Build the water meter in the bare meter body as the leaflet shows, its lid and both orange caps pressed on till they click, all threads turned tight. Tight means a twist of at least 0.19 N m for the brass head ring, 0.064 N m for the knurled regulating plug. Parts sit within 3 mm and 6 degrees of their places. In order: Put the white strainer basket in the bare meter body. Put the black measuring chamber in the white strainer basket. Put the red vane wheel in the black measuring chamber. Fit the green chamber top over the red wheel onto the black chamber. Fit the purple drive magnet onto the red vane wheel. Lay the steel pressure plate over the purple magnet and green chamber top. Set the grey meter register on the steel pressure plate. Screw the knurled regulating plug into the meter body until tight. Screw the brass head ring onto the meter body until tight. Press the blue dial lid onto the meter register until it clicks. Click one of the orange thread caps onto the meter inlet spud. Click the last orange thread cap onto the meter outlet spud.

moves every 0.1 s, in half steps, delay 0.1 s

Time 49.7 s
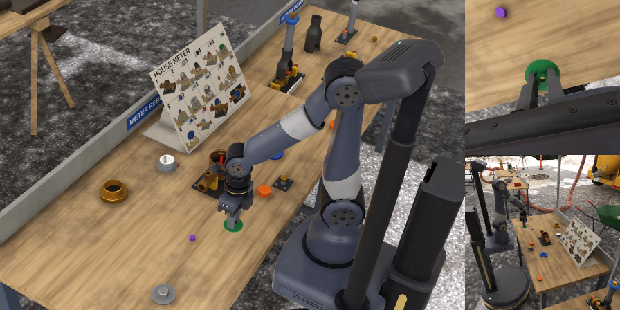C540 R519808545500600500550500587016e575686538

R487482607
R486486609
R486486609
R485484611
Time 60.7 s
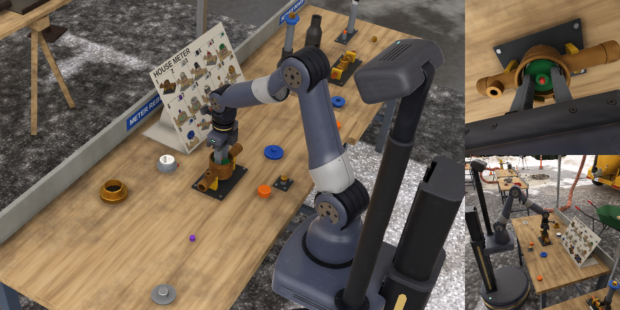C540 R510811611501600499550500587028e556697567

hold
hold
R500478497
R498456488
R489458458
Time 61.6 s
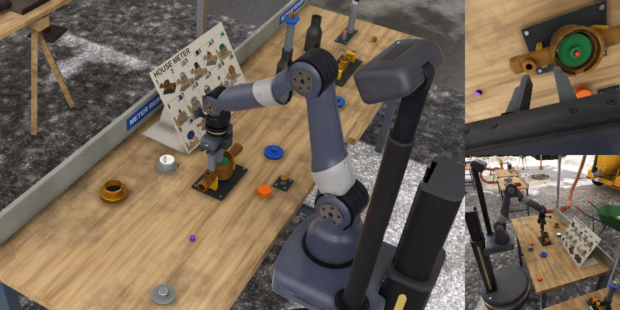C540 R505804593501600500550500587035e559692557

R472512399
R470516400500500503500
R469520399
R470524400
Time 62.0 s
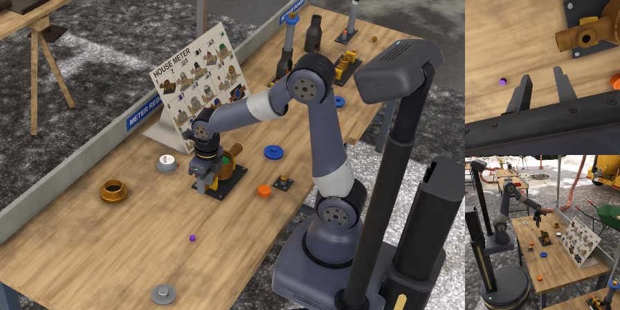C540 R498807571500600501550499587035e557692549

R471528405
R473536411
R477544421
R488546453
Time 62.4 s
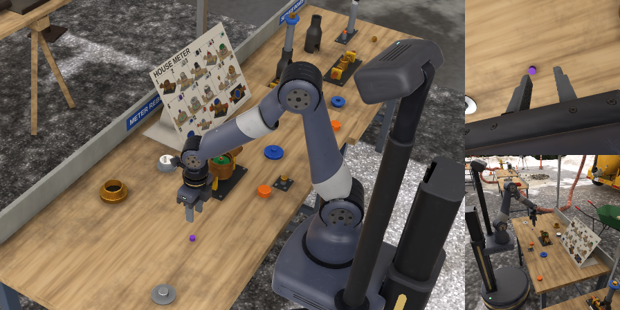C540 R492814550501600501550499587035e551693543

R495544484
R500528500
R501510502
hold
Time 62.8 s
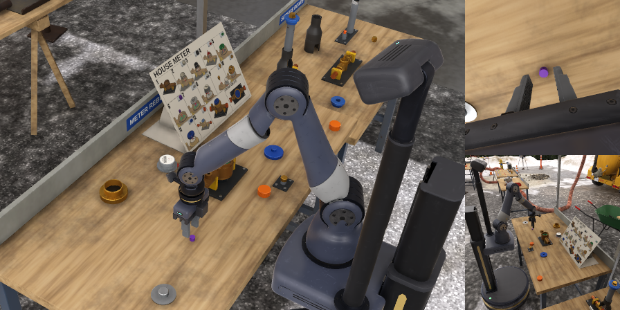C540 R491822546500600500550499587035e544697541

hold
hold
hold
R503498503
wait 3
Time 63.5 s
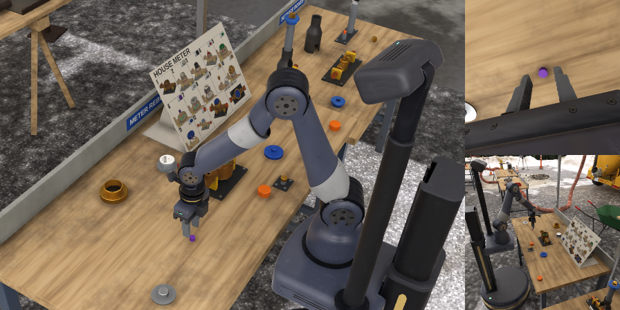C540 R491822547500600500550500587035e544697541

R506514498500498500500
R509530495
R507536496
R504530499
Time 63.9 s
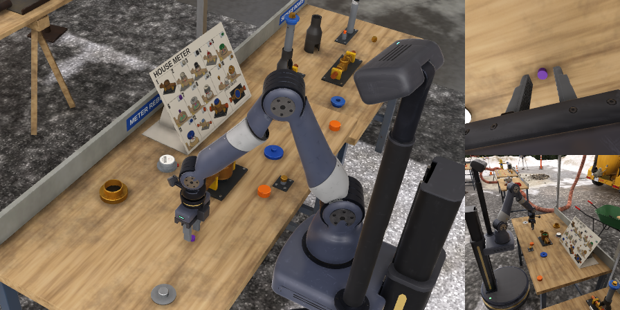C540 R492826546500600500549500587035e542698541

R503518500
hold
hold
R501498502500500500494
